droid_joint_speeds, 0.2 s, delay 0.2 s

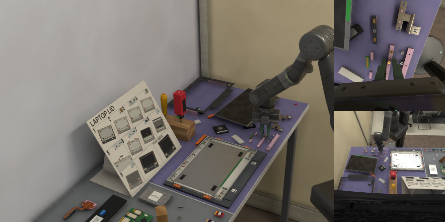R joints -27 37 96 0 47 64, 486 147 24, 0 0 -100, -60 -80 0, 14. Torso joints 428. Base. Camera -906 1013 1142, 82 -25 -52, -33 -94 -7

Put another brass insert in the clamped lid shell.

[0.00, 0.01, -0.02, -0.01, 0.03, 0.01, 0.93, 0.000, 0.000, 0.000, 0.00]
